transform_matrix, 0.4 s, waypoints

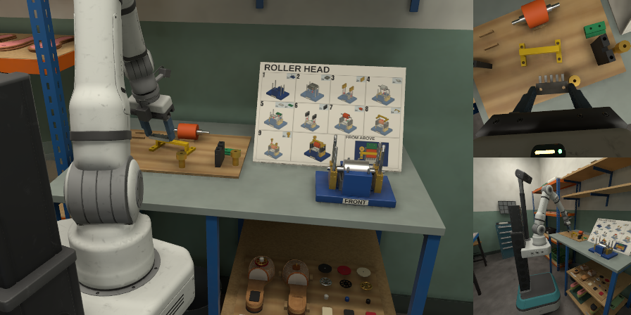R 495 191 105, 34 0 -94, 1 -100 0, 65. Base. Camera -446 -480 547, 83 38 -41, 42 -91 1
matrix: 0.941 0.015 0.339 0.495 0.014 -1.000 0.005 0.191 0.339 0.000 -0.941 0.105; gripper: 0.065
base: 0.000 0.000 0.000

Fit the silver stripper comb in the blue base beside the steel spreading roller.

matrix: 0.949 0.090 0.303 0.506 0.092 -0.996 0.008 0.032 0.302 0.020 -0.953 0.160; gripper: 0.055
